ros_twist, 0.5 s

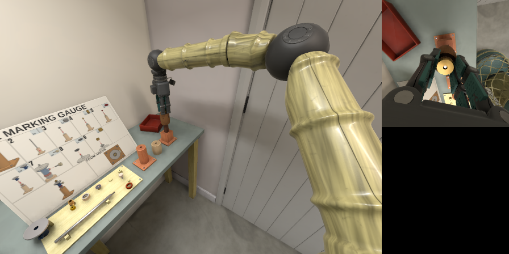R 775 196 211, 1 0 -100, -81 -58 -1, 30. Base. Camera 139 7 536, 83 6 -56, 8 -100 0

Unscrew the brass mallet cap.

twist: {linear: {x: -0.001, y: 0.001, z: 0.001}, angular: {x: -0.01, y: -0.01, z: 1.99}}
gripper: {position: 0.000}
cmd_vel: {linear: {x: 0.000, y: 0.000}, angular: {z: 0.000}}
